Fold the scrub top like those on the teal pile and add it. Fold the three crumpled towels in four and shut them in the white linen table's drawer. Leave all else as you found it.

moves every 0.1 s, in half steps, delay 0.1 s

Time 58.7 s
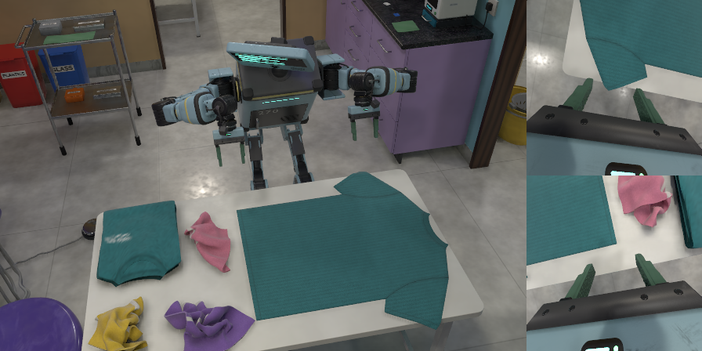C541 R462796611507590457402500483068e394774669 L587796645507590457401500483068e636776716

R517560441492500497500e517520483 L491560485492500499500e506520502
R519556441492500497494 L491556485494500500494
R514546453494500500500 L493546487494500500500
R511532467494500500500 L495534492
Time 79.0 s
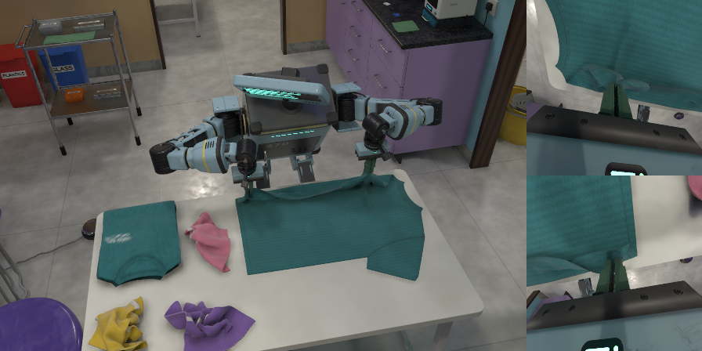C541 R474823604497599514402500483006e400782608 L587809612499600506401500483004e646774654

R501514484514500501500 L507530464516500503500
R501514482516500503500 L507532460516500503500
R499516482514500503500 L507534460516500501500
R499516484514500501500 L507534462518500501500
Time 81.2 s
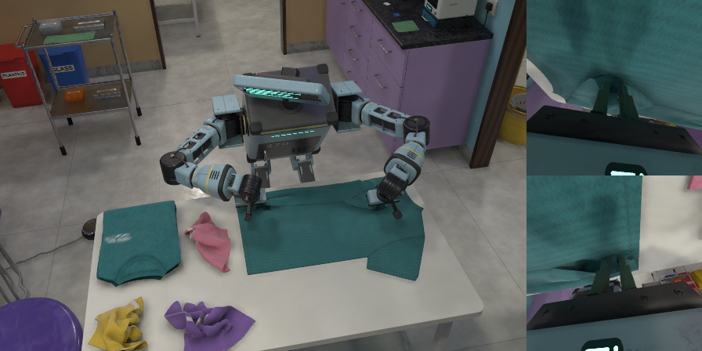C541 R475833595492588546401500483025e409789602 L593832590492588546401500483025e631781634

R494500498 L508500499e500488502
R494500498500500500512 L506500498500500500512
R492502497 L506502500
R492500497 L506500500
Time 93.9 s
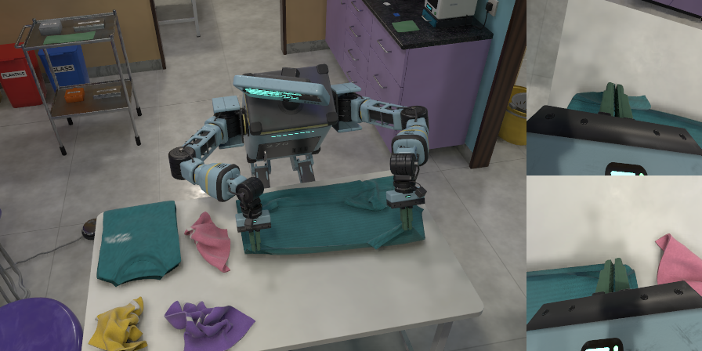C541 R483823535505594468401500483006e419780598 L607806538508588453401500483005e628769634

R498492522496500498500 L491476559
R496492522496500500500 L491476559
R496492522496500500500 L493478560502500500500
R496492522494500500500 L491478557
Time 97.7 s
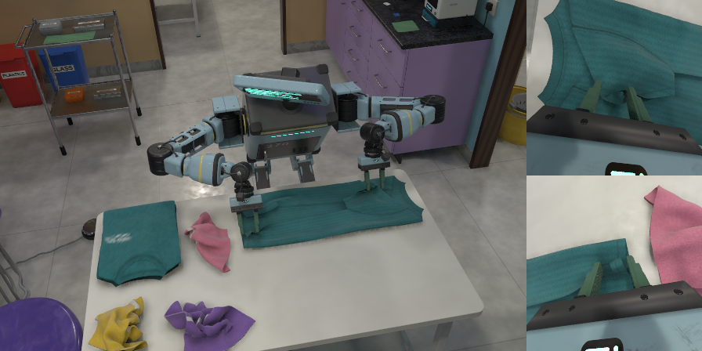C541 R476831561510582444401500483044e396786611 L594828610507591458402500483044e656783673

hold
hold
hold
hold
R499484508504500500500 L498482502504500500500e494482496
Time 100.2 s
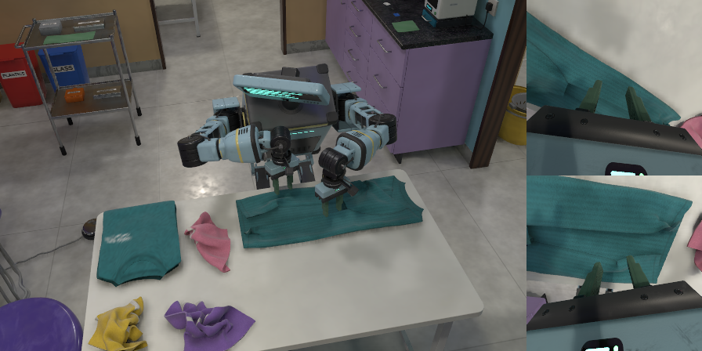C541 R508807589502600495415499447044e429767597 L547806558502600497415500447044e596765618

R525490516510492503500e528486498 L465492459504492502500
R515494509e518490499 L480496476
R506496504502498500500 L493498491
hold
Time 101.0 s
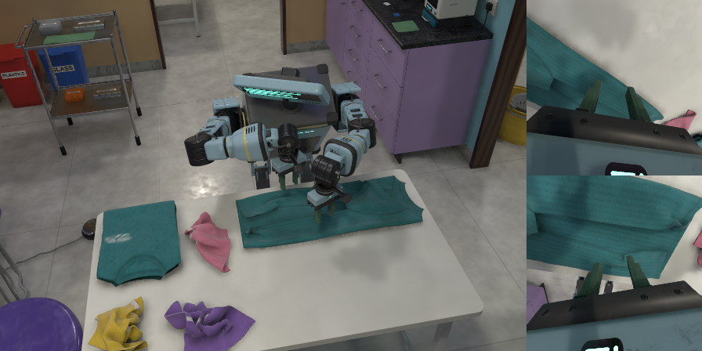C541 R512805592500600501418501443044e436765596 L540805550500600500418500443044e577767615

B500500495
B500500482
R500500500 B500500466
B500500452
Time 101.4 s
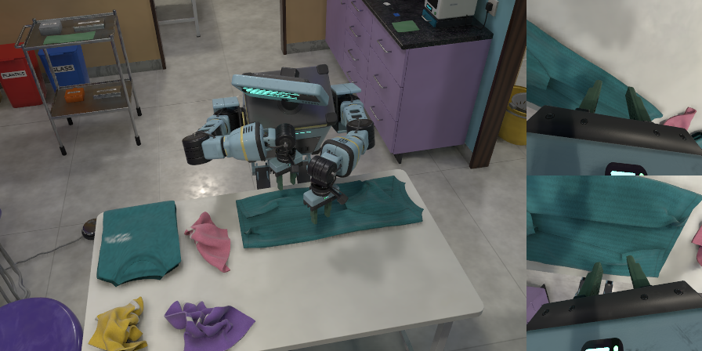C541 R510805592500600501417500445044e434765598 L537805550500600500417500445044e576767614

B500500441
B500500433
B500500429
B500500431
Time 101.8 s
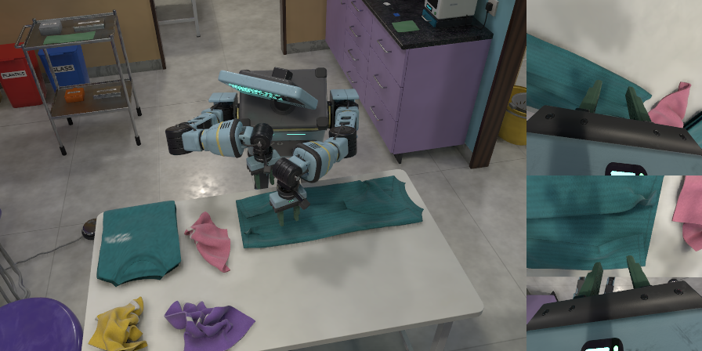C541 R490805594500600501409501460044e417765612 L511805547500600500409500459044e559767604

B500500435
B500500444
B500500457
B500500472
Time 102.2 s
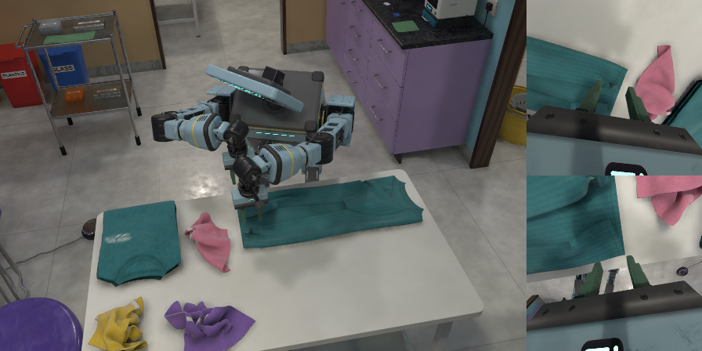C541 R467805600501600500402501480044e400765632 L477805551500600500402500479044e538767597

B500500487
hold
hold
hold
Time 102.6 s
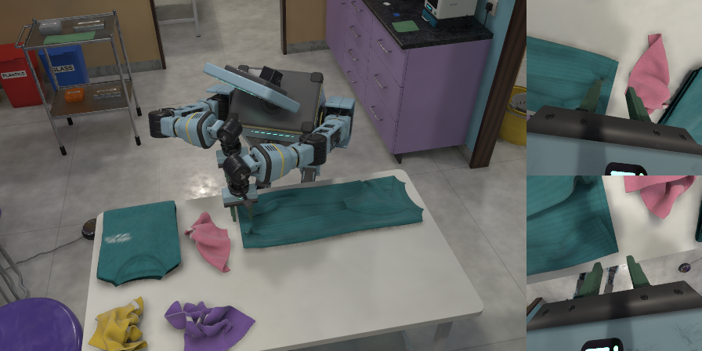C541 R463805602501600500401501483044e396765638 L472805552500600500401500483044e533767595

hold
R500512500 L500512500
R502528500500500498505 L502528500500500498505
R502546500500500496500 L504544498500500496500
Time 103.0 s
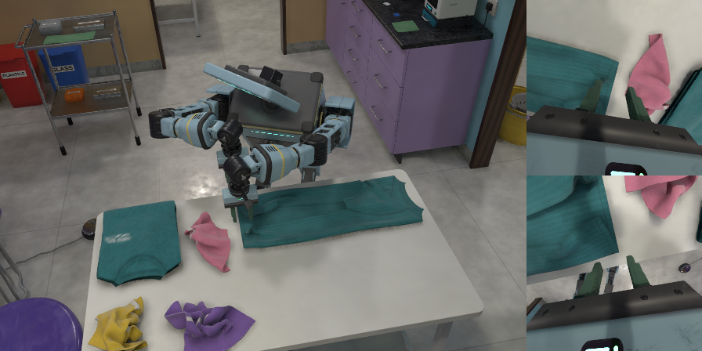C541 R464807602501600500401501483044e396765637 L472807552500600500401500483044e533767595

R502556500500500496500 L504554500500500496500
R502560500500500496500 L506562500500500496500
R504560500500500496500 L506562500500500496500
R504560500500500496500e488532499 L506560498500500494500
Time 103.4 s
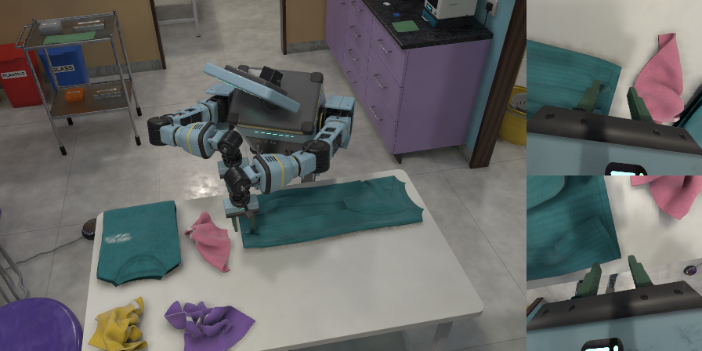C541 R464817602503600501402503483049e394772637 L473817552503600500401503483049e535773592

R504562502500498496500e492530499 L504560500502500494500
R502562500500498496500e494532498 L504560502e500522494
R502558500500500496500e490532501 L506560500500500496500
R504548500500500496500 L504546498
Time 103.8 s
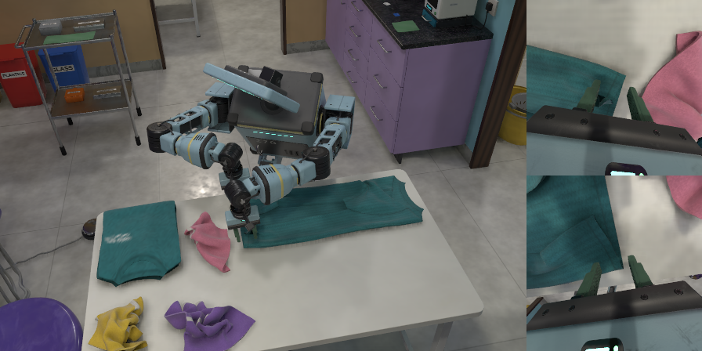C541 R465831602507600501402507482049e392779636 L474831552507600501402507483049e535779591

R502536502 L502536502500500498500
R500518500500500498500 L502516500
hold
L500500500
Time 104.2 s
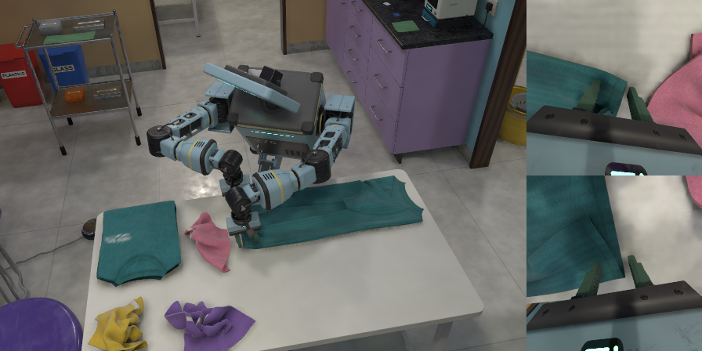C541 R465838602509600502402509482049e392784636 L474838552508600501402508483049e536782590

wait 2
R500502500 L500502500
L500504500
R500502500
hold
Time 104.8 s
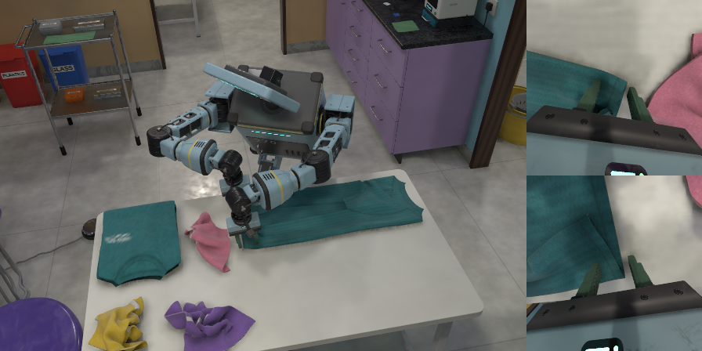C541 R465838602509600502402509482049e391784636 L474838552508600501402508483049e536783590

hold
R500504500 L500504500
hold
hold
hold
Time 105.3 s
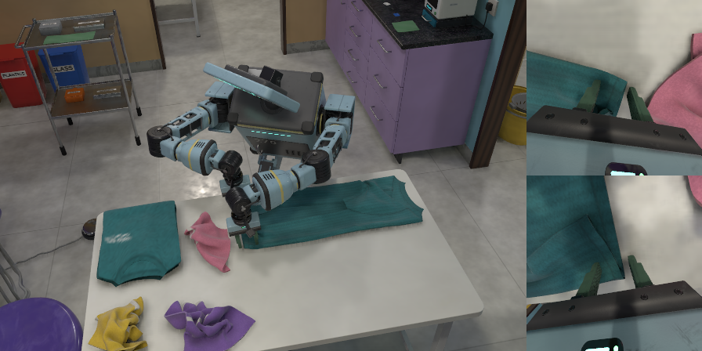C541 R465838602509600502402509482049e391784636 L474838552508600501402508483049e536783590

R500504500 L500506500
L500508500
R500504498
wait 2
R502502500500500500494 L502508500502500498494
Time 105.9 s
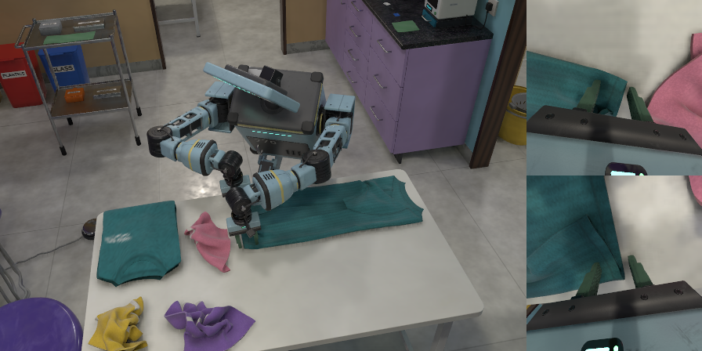C541 R465839602509600502402509483049e391784636 L474838552508600501402508483049e536783590

R504502500500500500488 L504508500502500498488
R506502500 L506508500
R506502498500500500492 L508508501500500500490
R506502498 L508508501
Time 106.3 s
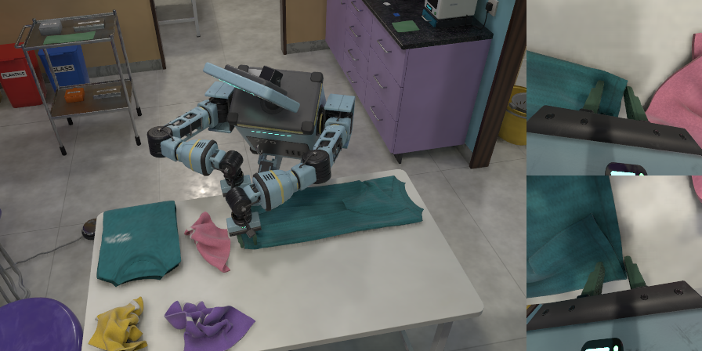C541 R466839602509600502402509483031e392784636 L475838552508600502402509483031e536783590

R504502500500500500494 L506508500500500500495
R504502500 L506508500
R504502500500500500494 L506508500500500500493
R506502500 L506508500
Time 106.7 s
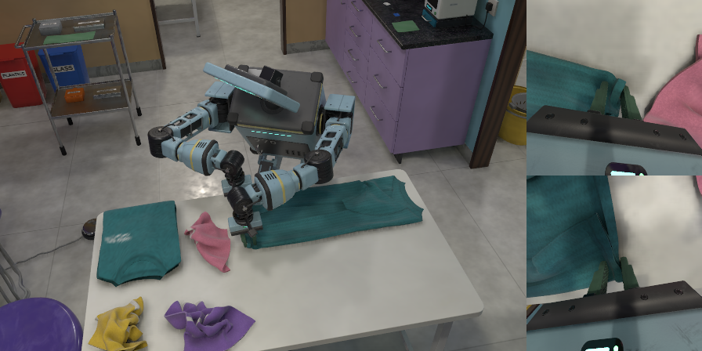C541 R467839602509600501402509483023e392784635 L476838552509600501402509483023e538782590

R506504500500500500493 L506508500502500500494
R506504500 L506508500
R504502500500500500495 L506508500502500500495
R504502500 L506508500
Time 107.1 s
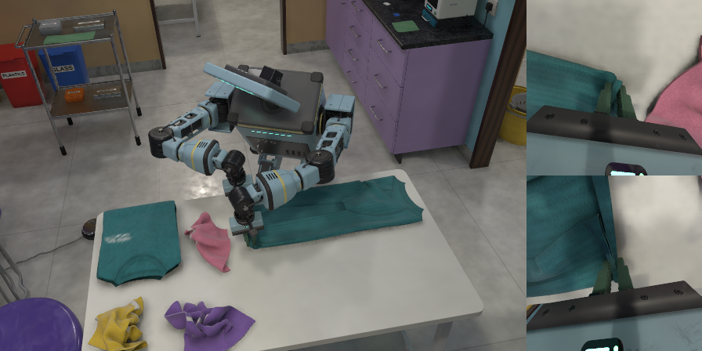C541 R468839603509600501402509483009e393784635 L477838552509600501402509483008e539782589

R506504500 L506508498
R506504500 L506508498
R506502500 L508508499
hold
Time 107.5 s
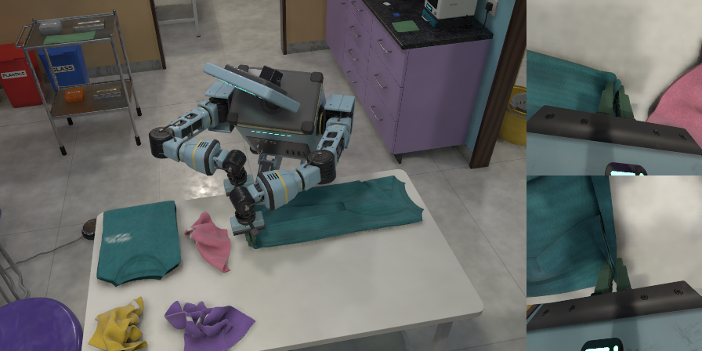C541 R469839603509600501402509483008e394784634 L478838553509600502402509483007e540782589

hold
L502508500
hold
L502506500
R504492500500500502500 L504498500500500502500
R508478501500500504500 L508484501500500504500
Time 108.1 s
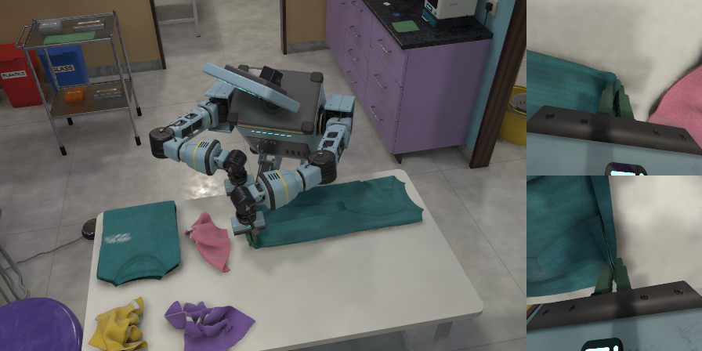C541 R469839603509600501402509483008e394784634 L478838553509600502402509483007e541782589

R512462501499500508500 L514466501499498508500
R514450501499500510500e527458488 L516450501499498510500
R518446503499500510500e527456488 L516446501497500510500
R520446504499500508500e531458490 L518446503499500508500
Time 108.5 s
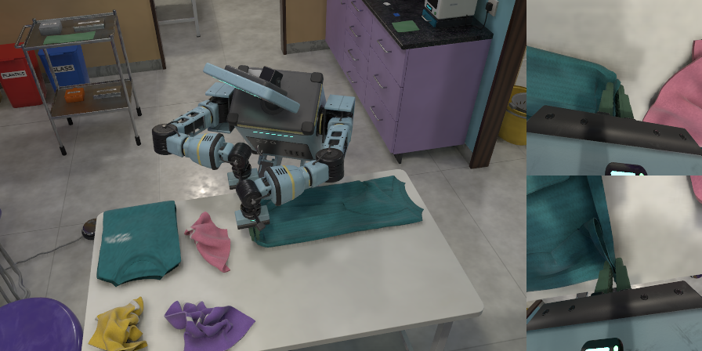C541 R472830603503600500402503483008e398779632 L481830553503600501402503482006e547779588

R524450504499500508500 L524450504499500508500
R532456505499500508500 L532456505500500506500
R536458505499498508500 L536456503500500506500
R536456505500500506500 L536456505500500506500e546476502
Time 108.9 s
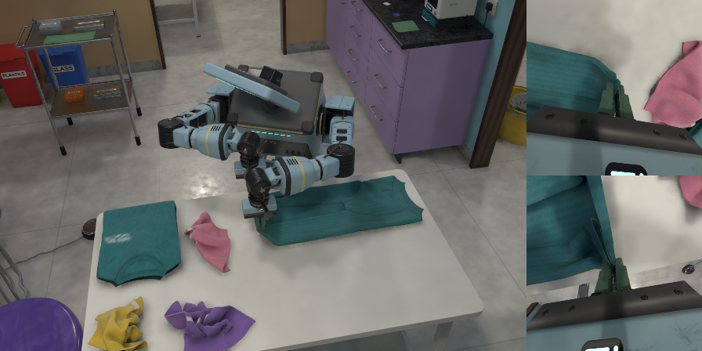C541 R478820604497600500402497482008e405770630 L487819554497600499402497482006e556774587

R536456505500500506500 L534456505499500508500e550476504
R536456505498500506500 L534458505499500508500
R536456505498500506500 L534456505500500506500
R534456507500500506500 L536458505500500506500
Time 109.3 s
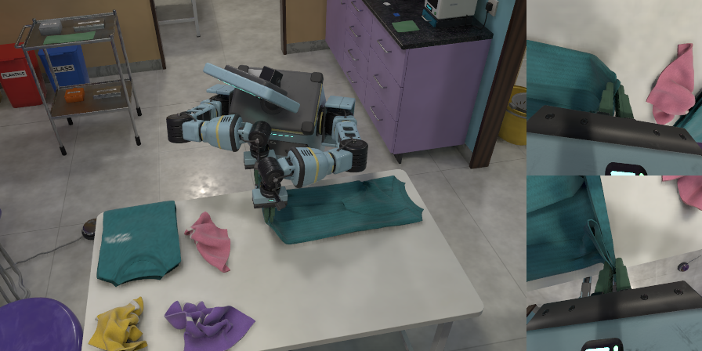C541 R484811605493600499402493482008e414764628 L493811555492600498402492482006e566769588

R534458507500500506500 L534456505500500506500
R534458505500500506500 L534458505500500506500
R528466504500500506500 L528466504500500504500
R520476504500500504500 L520476504500500504500
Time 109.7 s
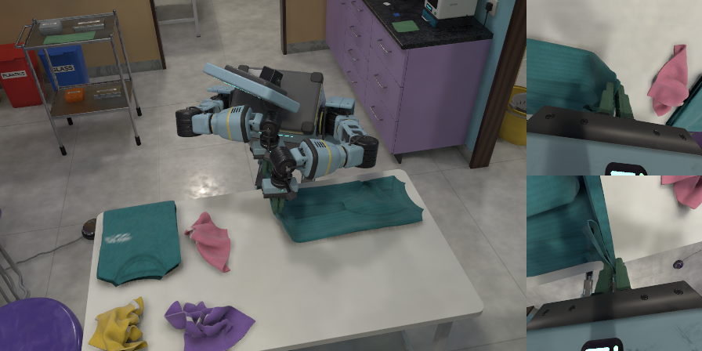C541 R492802607488599498402488482008e424758628 L501802556488599498402488483006e575767589

R510488501e516484503 L510488501
hold
R500500500
hold
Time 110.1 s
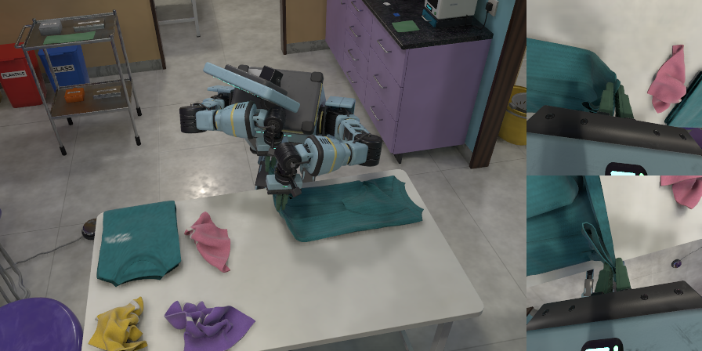C541 R495799607487599498402486483008e428755628 L504798557486599497403486483006e578766590

hold
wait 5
B499502500
B498505500
B496508500
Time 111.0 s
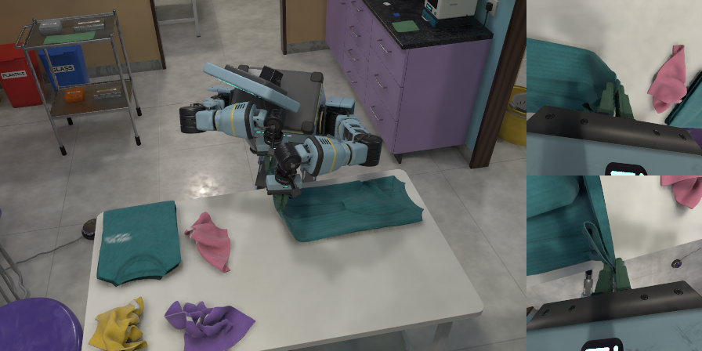C541 R494799607487599498402487482008e428755628 L504799557486599498403486483006e578766590

B495511500
B493514500
B492517500
B490521500
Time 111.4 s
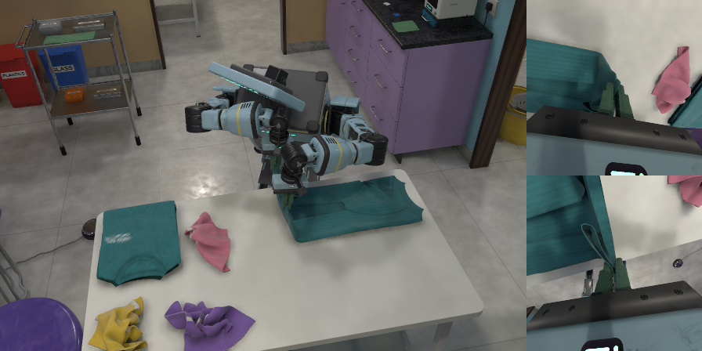C541 R500799608487599498402487482008e433755629 L509799558486599498403486483006e583766591

B489524500
B488526500
B487528500
B486531500
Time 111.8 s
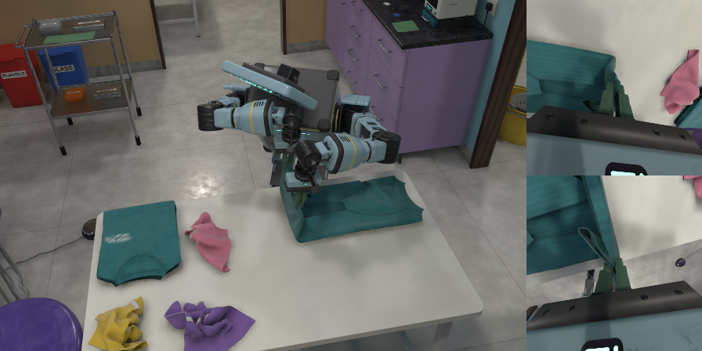C541 R512799610487599498402487482008e443755631 L521799560486599498403486483006e593766593

B485533500
B484534500
B483535499
B482537499
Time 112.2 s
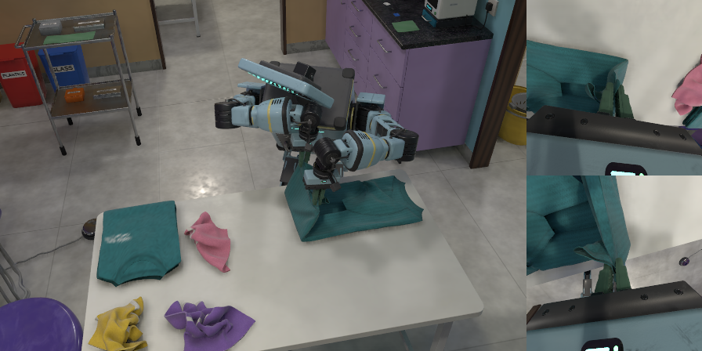C541 R527799613487599498402487482008e458755633 L536799562486599498403486483006e608766595

B482539500
R502500500 B482540500
B482540500
B481540500
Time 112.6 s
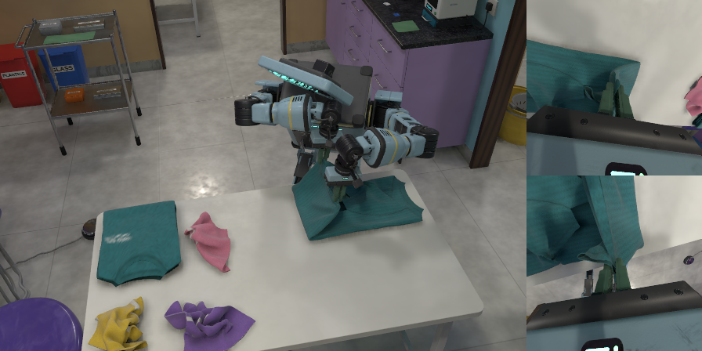C541 R546799616487599498402487483008e476755637 L555799566486599498403486483006e626766598

B481539500
B481539499
B482539499
B483538500
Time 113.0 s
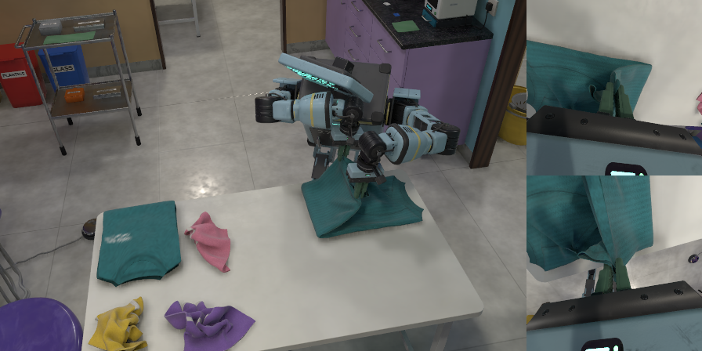C541 R562799619487599498402487483008e495755640 L571799569486599498403486483006e645766602

L500500500 B483537500
B483535500
B484534500
B485532500
